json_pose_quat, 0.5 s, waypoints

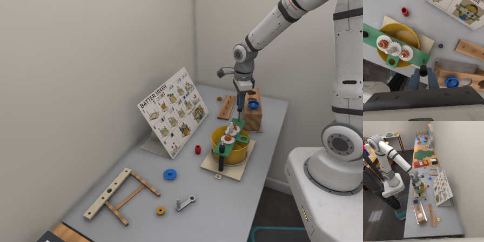R 312 -309 207, 0 0 -100, 11 -99 0, 18. Base. Camera 469 514 741, 9 -80 -60, -100 -7 -7
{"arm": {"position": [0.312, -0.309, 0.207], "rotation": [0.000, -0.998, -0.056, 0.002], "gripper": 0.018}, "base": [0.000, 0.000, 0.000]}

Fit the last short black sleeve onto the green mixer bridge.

{"arm": {"position": [0.311, -0.308, 0.194], "rotation": [-0.015, -0.998, -0.056, 0.001], "gripper": 0.000}, "base": [0.000, 0.000, -0.001]}
